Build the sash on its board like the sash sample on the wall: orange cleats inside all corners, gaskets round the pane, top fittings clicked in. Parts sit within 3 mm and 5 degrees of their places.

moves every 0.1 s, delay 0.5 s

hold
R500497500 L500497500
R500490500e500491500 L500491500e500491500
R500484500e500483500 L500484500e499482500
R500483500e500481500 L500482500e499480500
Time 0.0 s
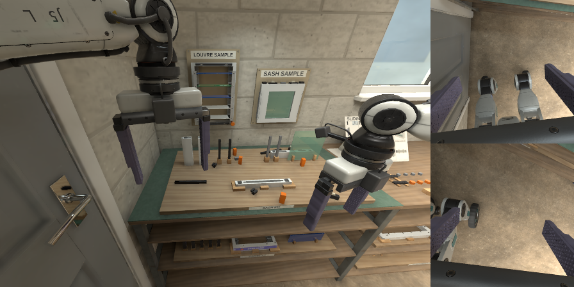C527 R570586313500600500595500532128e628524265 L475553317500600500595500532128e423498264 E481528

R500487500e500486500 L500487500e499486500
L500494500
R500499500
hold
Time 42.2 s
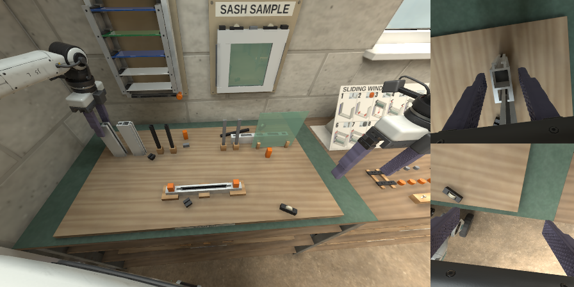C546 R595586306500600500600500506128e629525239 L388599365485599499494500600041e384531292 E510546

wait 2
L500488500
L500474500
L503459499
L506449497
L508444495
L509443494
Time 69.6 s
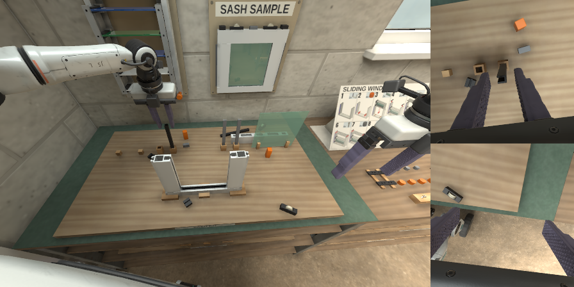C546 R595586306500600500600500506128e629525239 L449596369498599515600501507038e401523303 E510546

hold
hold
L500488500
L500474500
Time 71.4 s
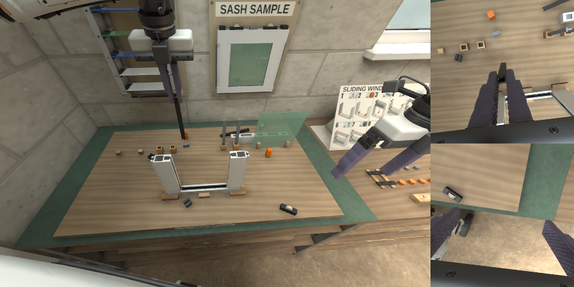C546 R595586306500600500600500506128e629525239 L471558353498599515600501507013e411504301 E510546

L540472469e533482491
L538479471e533485491
L530497477e523494495
L521516484e511502501
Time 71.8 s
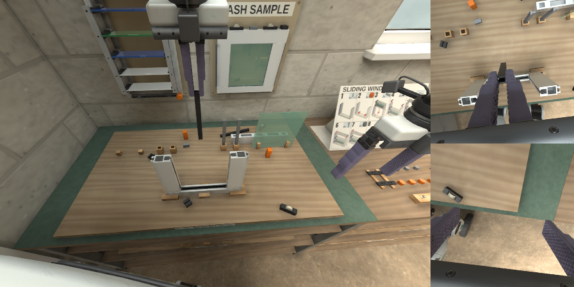C546 R595587306500600500600500506128e629525239 L489545339498599515600501507013e423495300 E510546

L510523493e502506505
L503520498e497507505
L500512500e496505503
hold
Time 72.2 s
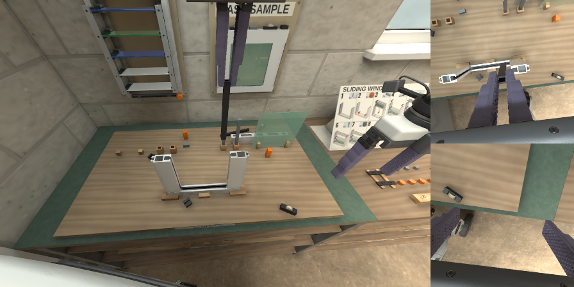C546 R595586306500600500600500506128e629525239 L506533326498599515600501507013e438487296 E510546

hold
hold
L500501500
L499503500500500499500
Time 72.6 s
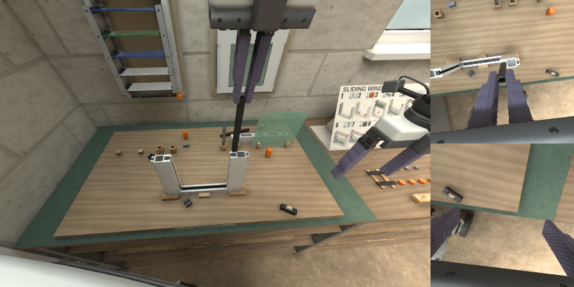C546 R595586306500600500600500506128e629525239 L512540321498599515600501507013e440489297 E510546

L499505500
L500505500
L500505500
L500505500
L500505500
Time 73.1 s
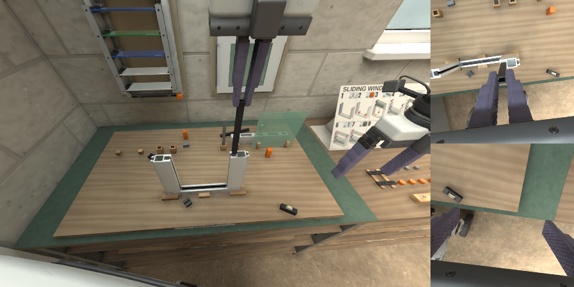C546 R595586306500600500600500506128e629525239 L512542321499599515600500507013e440489298 E510546

L500505500
L500505500
L500505500
L500504500
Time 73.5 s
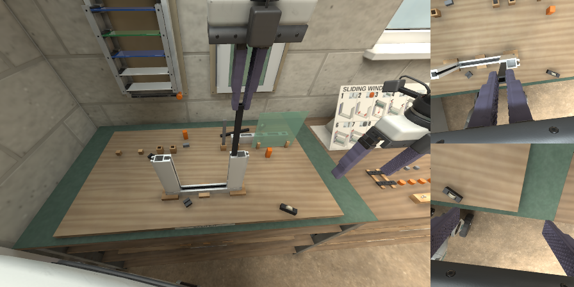C546 R595586306500600500600500506128e629525239 L511544321499599515600500507013e439490298 E510546

L500504500
L500505500
L500505500
L500504500
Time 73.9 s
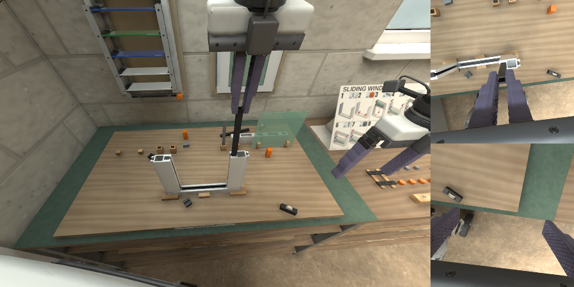C546 R595586306500600500600500506128e629525239 L511546321499599515600500507013e439491299 E510546

hold
L500500500
hold
hold
